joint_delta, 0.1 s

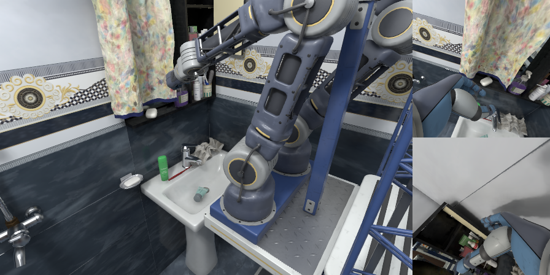R joints -4 -39 -29 98 2 38 82, 445 -339 1690, 93 36 -1, 34 -90 -25, 81, tips 13 -10 103, 18 89 104, 3 90 105, -11 90 102. L joints 10 -22 10 138 74 21 -3, 567 28 1362, 36 -77 -53, -83 -52 19, 14, tips 13 -20 105, 13 -57 105, 5 -37 63, -9 -34 55. Torso joints 695. Camera -48 578 1572, 60 -65 -47, -75 -67 -2

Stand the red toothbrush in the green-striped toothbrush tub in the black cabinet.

R501499501502500499500500 L507590553476437453518486t501490498i501510498m500500499r500500499
